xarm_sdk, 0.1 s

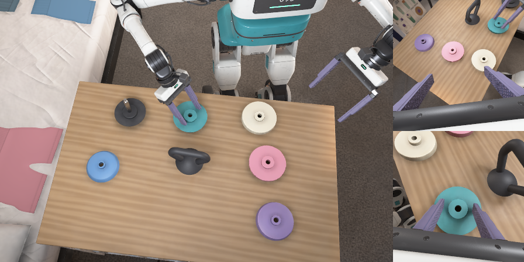R 369 -335 38, 38 37 -85, 69 -72 -1, 71. L 465 88 241, 25 -52 -82, -90 -44 0, 128. Camera 920 -370 1229, -37 4 -93, 11 99 0
right.set_servo_cartesian([369.4, -334.7, 37.9, -179.6, -31.7, 43.6])
right.set_gripper_position(475)
left.set_servo_cartesian([465.5, 88.4, 241.0, 179.8, -35.1, -63.9])
left.set_gripper_position(850)

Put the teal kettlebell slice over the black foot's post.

right.set_servo_cartesian([371.2, -333.8, 31.9, -179.7, -31.7, 43.6])
